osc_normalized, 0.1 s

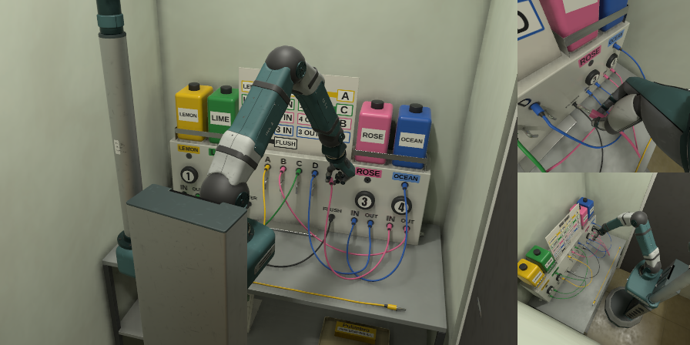R 631 -85 292, 22 50 -84, 43 -82 -38, 4, tips 16 31 125, 16 56 126, 7 45 62. Base. Camera -816 -519 1072, 80 39 -45, 45 -89 1

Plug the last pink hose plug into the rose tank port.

[0.076, -0.094, -0.038, 0.017, 0.028, -0.067, 1.00, 0.006, 0.013, -0.012, 0.006, -0.017, -0.012, 0.000, 0.000, 0.000, 0.000, 0.000, 0.000]
